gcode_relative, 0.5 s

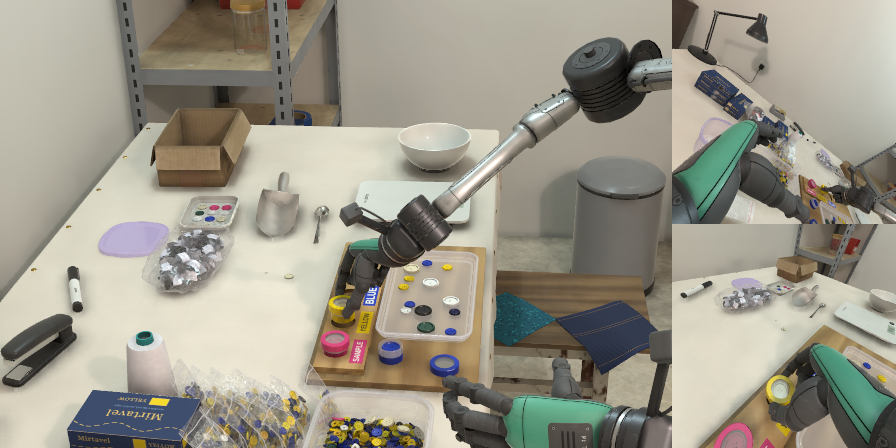R 600 -399 58, 42 11 -90, 22 -98 -2, 24, tips 15 20 124, 15 73 125, 7 45 63, -10 42 56, -22 42 51. L 436 117 274, 22 -96 -19, -97 -23 3, 96, tips 15 12 123, 21 -106 124, 4 -106 125, -13 -107 122, -28 -104 102. Camera 596 999 912, 1 -89 -46, -100 1 -4

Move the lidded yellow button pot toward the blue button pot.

T1 G91 G1 X0.3 Y-0.7 Z-9.8 A0.0 B0.0 C0.0 S8.4
